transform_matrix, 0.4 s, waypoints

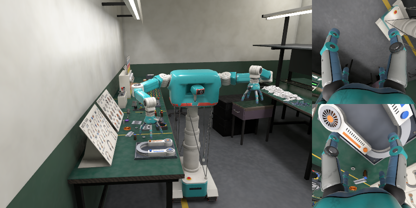R 552 -395 905, -1 0 -100, 1 -100 0, 126, tips 0 -73 123, 72 0 123, 0 72 123, -73 0 123. L 394 359 1071, 0 0 -100, 0 -100 0, 126, tips 0 73 123, 73 0 123, 0 -73 123, -73 0 123. Base. Camera 1872 -388 1516, -96 2 -30, 3 100 -2
right matrix: 1.000 0.011 -0.008 0.552 0.011 -1.000 0.003 -0.395 -0.008 -0.003 -1.000 0.905; gripper: 0.126; thumb: 0.000 -0.073 0.123; index: 0.072 0.000 0.123; middle: 0.000 0.072 0.123; ring: -0.073 0.000 0.123
left matrix: 1.000 0.001 -0.002 0.394 0.001 -1.000 0.000 0.359 -0.002 0.000 -1.000 1.071; gripper: 0.126; thumb: 0.000 0.073 0.123; index: 0.073 0.000 0.123; middle: 0.000 -0.073 0.123; ring: -0.073 0.000 0.123
base: 0.000 0.000 0.000

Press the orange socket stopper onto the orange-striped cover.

right matrix: 1.000 0.011 -0.008 0.560 0.011 -1.000 0.003 -0.350 -0.008 -0.003 -1.000 0.956; thumb: 0.000 -0.072 0.123; middle: 0.000 0.072 0.124
left matrix: 1.000 0.001 -0.002 0.394 0.001 -1.000 0.000 0.360 -0.002 0.000 -1.000 1.071
